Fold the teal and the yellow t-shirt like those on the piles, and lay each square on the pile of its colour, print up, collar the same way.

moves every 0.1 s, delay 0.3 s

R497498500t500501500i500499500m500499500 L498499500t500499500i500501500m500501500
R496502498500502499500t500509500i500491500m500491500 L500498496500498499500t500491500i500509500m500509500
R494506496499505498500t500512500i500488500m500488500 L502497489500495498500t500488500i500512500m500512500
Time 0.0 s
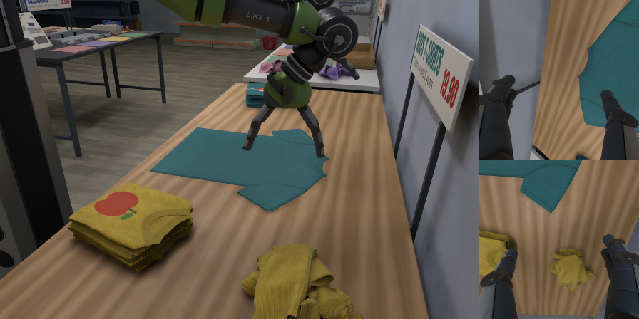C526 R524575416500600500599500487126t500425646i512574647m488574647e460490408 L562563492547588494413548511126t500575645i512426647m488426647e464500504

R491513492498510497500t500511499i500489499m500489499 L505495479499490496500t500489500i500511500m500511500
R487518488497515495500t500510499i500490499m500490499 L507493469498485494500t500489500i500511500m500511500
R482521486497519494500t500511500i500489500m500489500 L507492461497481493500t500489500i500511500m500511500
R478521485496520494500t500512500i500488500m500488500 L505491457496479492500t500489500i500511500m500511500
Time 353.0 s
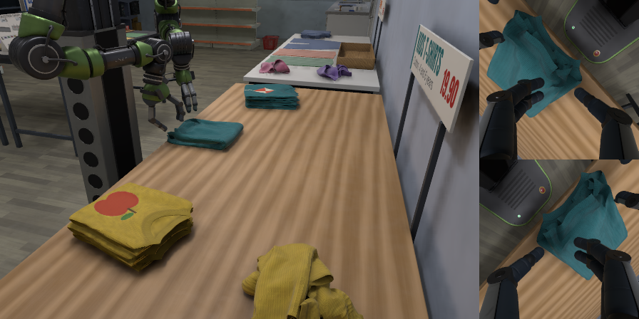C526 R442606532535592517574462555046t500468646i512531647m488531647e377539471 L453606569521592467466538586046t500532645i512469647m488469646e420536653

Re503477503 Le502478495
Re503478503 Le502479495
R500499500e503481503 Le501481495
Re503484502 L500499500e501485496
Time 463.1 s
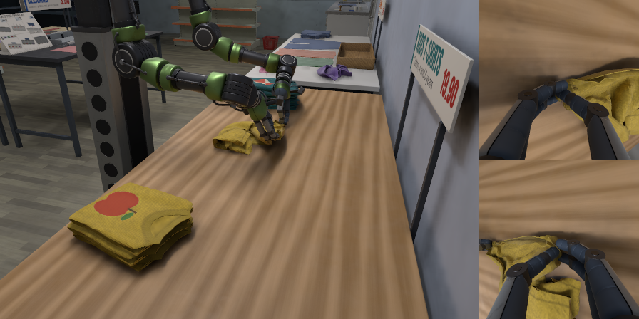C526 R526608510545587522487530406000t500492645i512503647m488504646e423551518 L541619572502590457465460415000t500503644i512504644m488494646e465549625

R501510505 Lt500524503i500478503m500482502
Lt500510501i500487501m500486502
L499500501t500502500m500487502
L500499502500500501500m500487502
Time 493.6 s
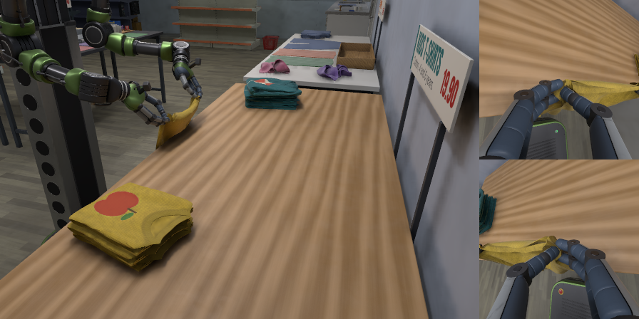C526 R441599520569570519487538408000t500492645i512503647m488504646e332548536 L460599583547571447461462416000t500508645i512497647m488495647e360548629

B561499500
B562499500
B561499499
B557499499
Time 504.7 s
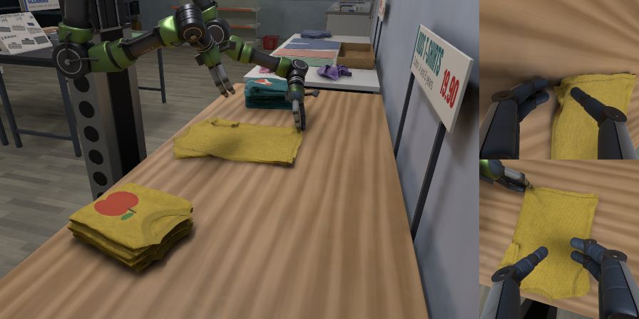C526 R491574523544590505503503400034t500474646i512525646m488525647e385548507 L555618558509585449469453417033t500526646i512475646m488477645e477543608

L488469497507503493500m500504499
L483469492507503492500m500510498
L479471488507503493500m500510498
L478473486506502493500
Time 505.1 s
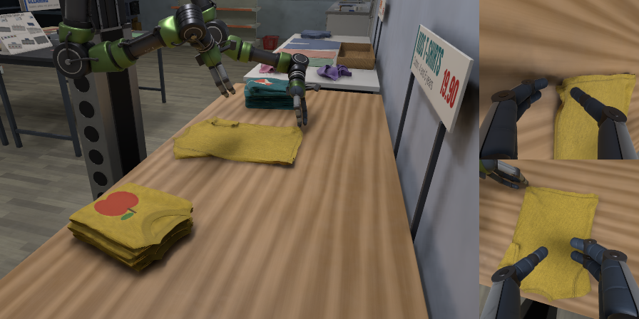C526 R491574523544590505503503400034t500474646i512525646m488525647e384548507 L556612560512588453466459415040t500526646i512475646m488464649e471546609

L480478487505502494500
L484483490504502495500
L490489494
hold
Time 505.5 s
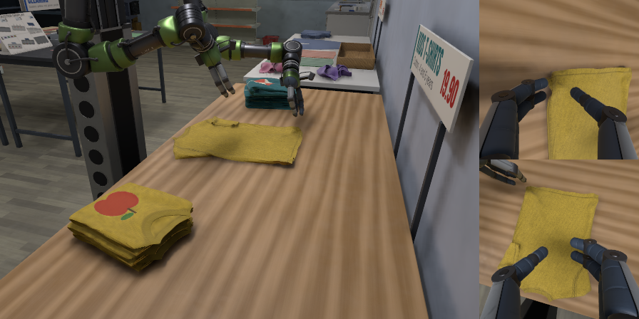C526 R491574523544590505503503400034t500474646i512525646m488525647e385548507 L550602557518590460461469413035t500526646i512475646m488474647e461549608

L498498499500500500500
hold
hold
R499497500 L499497500
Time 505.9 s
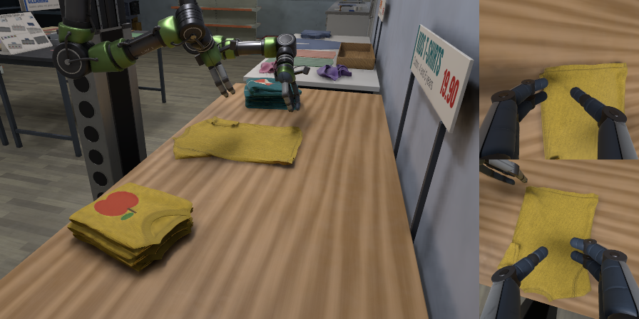C526 R491574523544590505503503400034t500474646i512525646m488525647e385548507 L547599555520590462459473413034t500526646i512475646m488474646e458549608

R499491500e501492500 L499490500e500491500
R499483500e501483500 L499482500e500483500
R499477500e501477500 L499477500e500476500
R499480500e501478500 L499480500e500478500
R499487500 L499487500
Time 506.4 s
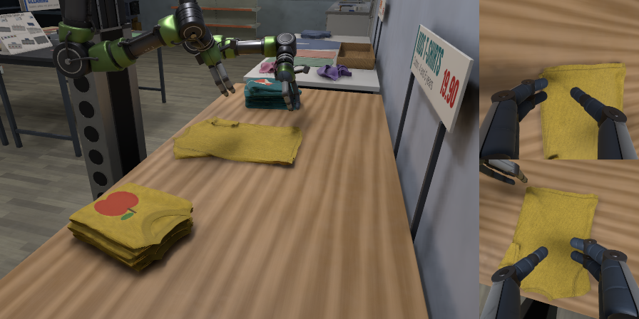C526 R491572523544590505503503400034t500474646i512525646m488525647e385547507 L547597554520590462459473413034t500526646i512475646m488474646e458548608

hold
hold
hold
R496504506499497500500t500504500i500496500m500496500 L500501501t500499500
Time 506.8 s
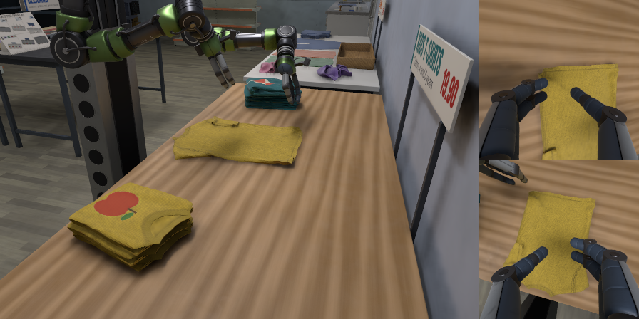C526 R491567523544590505503503400034t500474646i512525646m488525647e385541507 L547592554520590462459473413034t500526646i512475646m488474646e458542608

R492510513498493500500t500504499i500498500m500497500 L500504501501499501500t500496499i500502500m500502500
R487518523497488500500t500513496i500491498m500490498 L501507501502499502500t500499500i500501500
R484524531496485500500t500503500i500498500m500498500 L502510501503498502500m500501500
R483528535495482500500t500509497i500493498m500493498 L502511501503498502500
R482530537495481500500t500495502i500502501m500503501 L503512501503498503500
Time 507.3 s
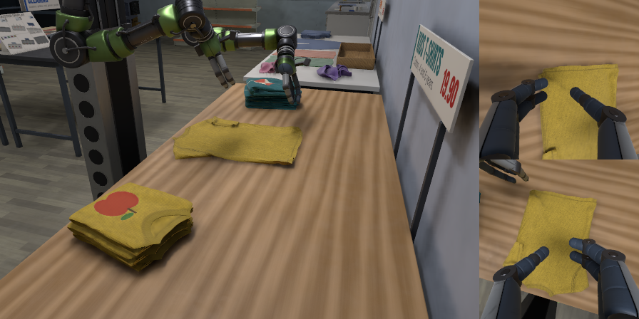C526 R490569525544590505508502400028t500478645i512523646m488522647e383541506 L547592555520591463459473413032t500524645i512475646m488475646e458542608

R482529536495480500500m500503501 L503512501503498503500
R482529536495480500500 L503512501503499503500
R484528535495480500500 L502512502503499503500
R485527535495480500500 L503512502503498503500
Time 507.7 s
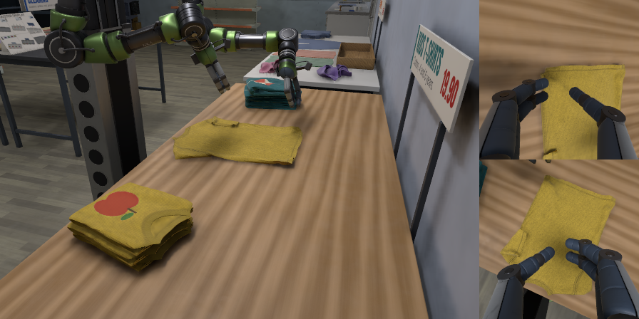C526 R485578536542590508527496404019t500482644i512519646m488518646e382540501 L548596555518592466462475411032t500525646i512476646m488476646e461541607

R487525533495480501500 L503511501503498502500
R488524531494480501500 L503512501503498502500
R490522530494480501500 L502511501503499502500
R491522529494480501500 L502511501503499503500
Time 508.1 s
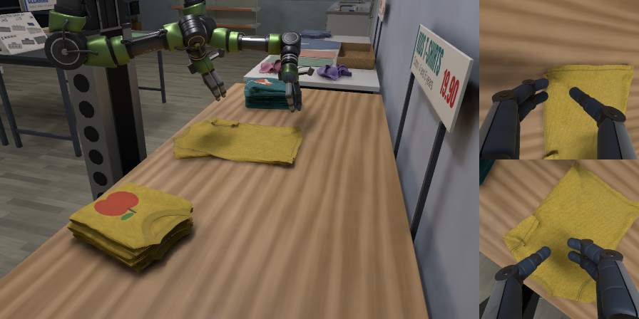C526 R480587547540591512548491413026t500478646i512521646m488521647e385541497 L549601555515594470464476410032t500525646i512476646m488476646e463541606

R492521527494480502500 L502510501503498503500
R493520526494480502500 L502510501503498502500
R494519526494480502500 L502511501503498502500
R494519526494480502500 L502510501503499502500
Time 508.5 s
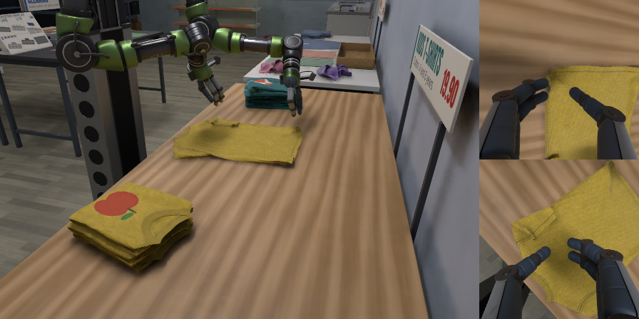C526 R477595557536592514566485426026t500478646i512521646m488521647e392542497 L550605556513595473466479408032t500525646i512476646m488476646e466540606

R494518525494480502500 L502510501503499502500
R495517524495481502500 L502509501503499502500
R496515521495483502500 L502509501502498502500
R496512517496487501500 L501507500502499502500
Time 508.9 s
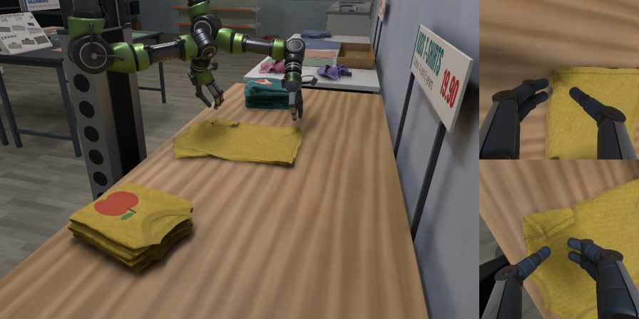C526 R475601566531594515581482444026t500478646i512521646m488521647e401544501 L551608556511597476469481407032t500525646i512476646m488476646e469539605

R497507510498492501500 L500504500501499501500
R498503505
hold
L499499500
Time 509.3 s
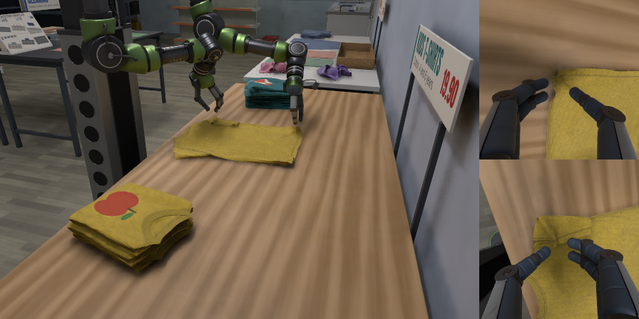C526 R473606572526595515590481461026t500478646i512521646m488521647e407544505 L552611556509597479470482406032t500525646i512476646m488476646e471538604

hold
hold
R499504500499497501500 L500508499504500501500
R499508500498494502500 L500516498508500502500
R500512500498492503500 L500523496511500502500
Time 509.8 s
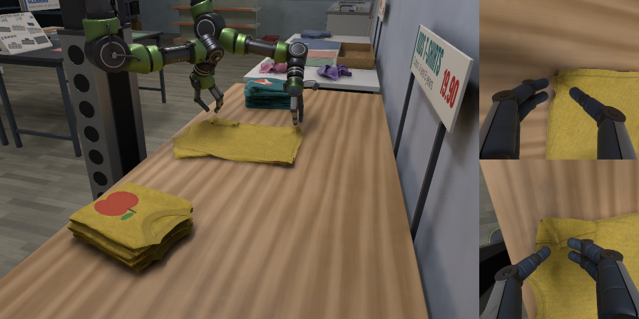C526 R473607573526595516591482463026t500478646i512521646m488521647e407544505 L552611556509597479471483406032t500525646i512476646m488476646e471538604

R500512499498492503500 L500524496511500502500
R499509499499494502500 L500517497508500501500
R499504500499496501500
hold
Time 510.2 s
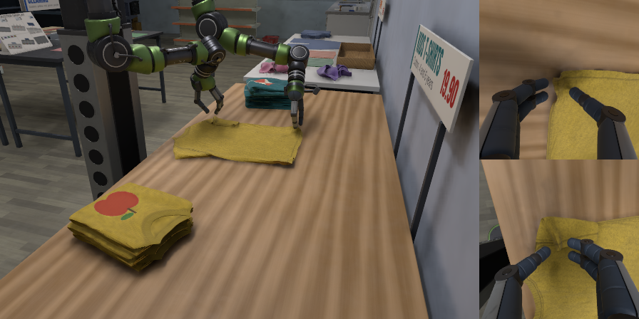C526 R473610573522596515594483469026t500478646i512521646m488521647e409544507 L552617556507599487471490405032t500525646i512476646m488476646e475537601

hold
hold
hold
L499501498t500495500i500505500m500504501
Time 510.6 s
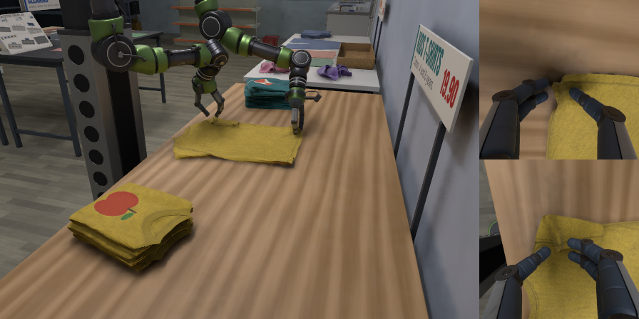C526 R473611573520597515595484473026t500478646i512521646m488521647e411544508 L552620556506600493471495404032t500525646i512476646m488476646e476536600

L498501497
L498502496t500495500
L497502496t500495500i500505500m500505500
L497503495t500495500m500505500
L497502495t500495500i500505500m500505500
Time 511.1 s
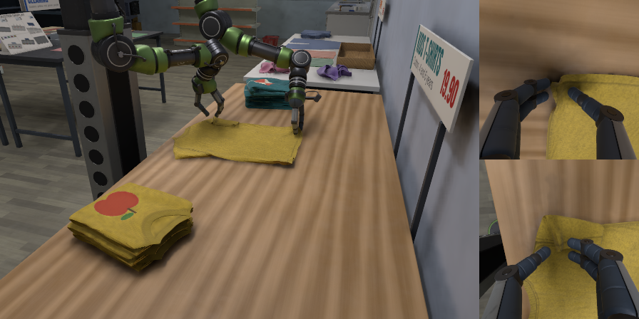C526 R473611573520597515595484473026t500478646i512521646m488521647e411544508 L552620555506600493471495404025t500521646i512480646m488478647e477536600

L497502495t500495500i500505500m500505500
L497502495t500495500i500505500m500505500
L497502495t500495500i500505500m500504500
L497502495t500494500i500505500m500504501
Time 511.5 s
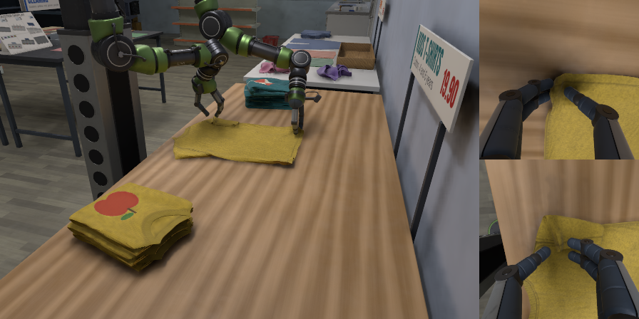C526 R473611573520597515595484473026t500478646i512521646m488521647e411544508 L552620554506600493471495404015t500515646i512484646m488481646e477536599

L497501495t500494500i500505500m500504501
L497502496t500494500i500505500
L497502497t500494500i500505500m500505500
Lt500494499i500506499m500505500
